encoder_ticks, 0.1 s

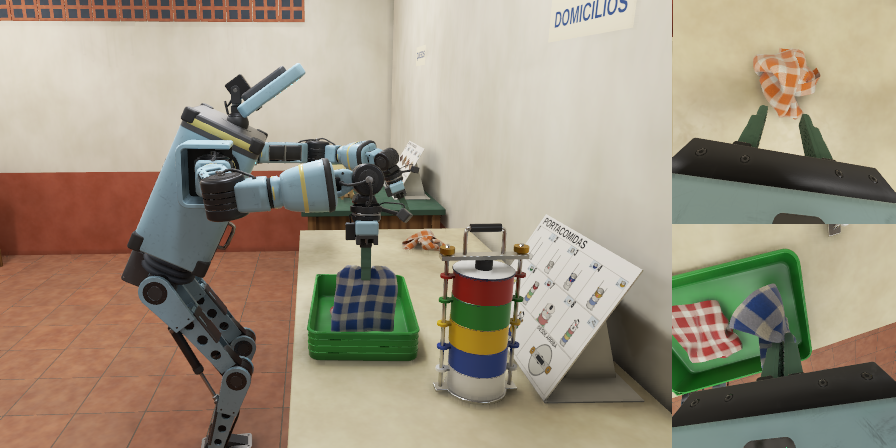R joints 115 84 -81 84 81 -98 5, 431 -638 178, -2 -15 -99, -11 -98 15, 4. L joints 113 21 -87 66 73 -72 37, 699 137 131, 37 -7 -93, -16 -99 0, 45. Torso joints 411. Base. Camera 264 -1730 580, 9 96 -25, 100 -9 0
3353,2999,1122,3004,2965,933,2110,4,3328,2292,1059,2803,2880,1228,2474,45,411,0,0,2048

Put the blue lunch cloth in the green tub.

3341,3002,1117,2997,2951,951,2102,0,3328,2292,1059,2802,2880,1228,2473,45,411,0,0,2048
